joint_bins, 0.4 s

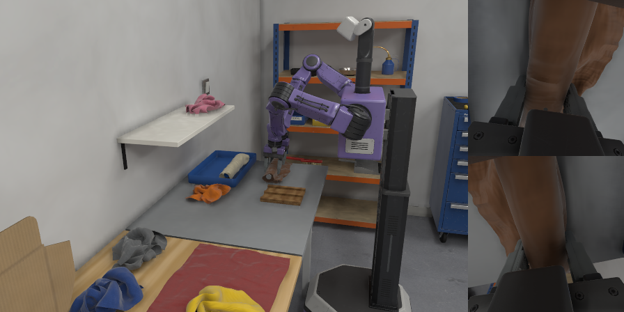R joints 129 21 26 117 -63 -41 -11, 441 -165 34, 9 0 -100, 100 1 9, 51. L joints 113 1 50 97 -57 -58 9, 440 -28 34, 8 0 -100, -100 -1 -8, 52. Torso joints 734. Base. Camera 57 1772 732, 29 -90 -32, -95 -30 -3

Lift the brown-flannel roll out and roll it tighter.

129 131 131 140 146 118 124 120 127 134 133 142 140 121 131 124 129 128 128 128
